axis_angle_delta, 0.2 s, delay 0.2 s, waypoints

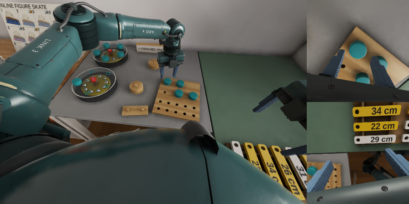R 303 -239 184, 0 1 -100, -93 -36 -1, 106. L 554 84 69, -1 -1 -100, 47 -88 0, 54. Base. Head 17 54. Camera 99 22 466, 56 17 -81, 30 -96 0

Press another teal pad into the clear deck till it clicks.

right position: 0.0 0.0 0.0; rotation: -0.65 -0.62 -0.45 0.4
left position: 0.0 0.0 -3.0; rotation: 0.36 -0.03 -0.93 0.2
base: 0.0 0.0 0.0
head: -0.1 0.0
